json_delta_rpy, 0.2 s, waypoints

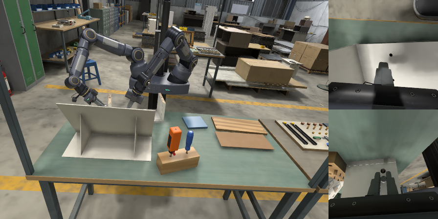R 417 -359 71, -14 69 -71, -98 -20 0, 12. L 393 -203 54, 8 -41 -91, 2 91 -41, 0. Base. Camera 1475 -61 682, -87 8 -49, 3 99 11

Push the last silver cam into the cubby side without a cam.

{"right": {"position": {"x": 0.2, "y": 2.2, "z": -14.6}, "grip": 0.00}, "left": {"position": {"x": 0.9, "y": -0.8, "z": -17.9}, "rotation": {"roll": -0.4, "pitch": 0.1, "yaw": 0.5}}, "base": {"forward": 0.0, "left": -0.2, "turn_left": 0.0}}
